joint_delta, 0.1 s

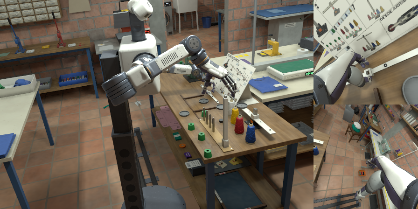R joints 65 110 -39 135 -91 79 -132, 358 -420 475, 0 0 -100, 96 -29 0, 96, tips 15 -12 123, 21 106 124, 4 106 125, -13 107 122, -28 104 102. L joints 6 50 -10 69 43 -37 12, 519 576 26, 2 4 -100, -96 -29 -3, 37, tips 15 -24 125, 25 -76 127, 6 -76 126, -10 -41 61, -21 -40 54. Torso joints 830. Base. Camera 109 -1504 976, 0 90 -44, 99 -4 -10

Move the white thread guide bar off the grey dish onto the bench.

R502504498500502498498500t500500500 L476509519544481475540547t501529499i498479498m500481500r500500502l500501502 B500500500
